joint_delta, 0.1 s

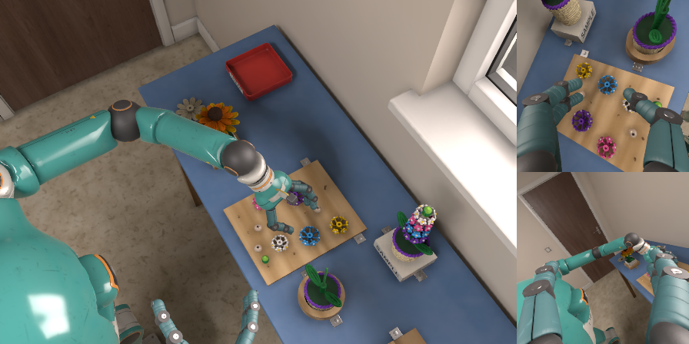R joints 25 59 52 136 -50 67 -76, 311 -222 1218, 35 93 -7, 83 -35 -43, 126, tips 0 -75 146, 12 74 147, -12 74 147. L joints 88 31 -54 85 -116 69 -101, 596 -73 901, 32 -45 -83, -94 -27 -22, 58, tips 0 39 145, 12 -37 147, -12 -37 146. Torso joints 430. Base. Camera 304 -453 2014, 22 42 -88, 83 -55 -5

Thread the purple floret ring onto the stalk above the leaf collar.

L468531518445562463393501t500500500i500500500m500500500 B500500500
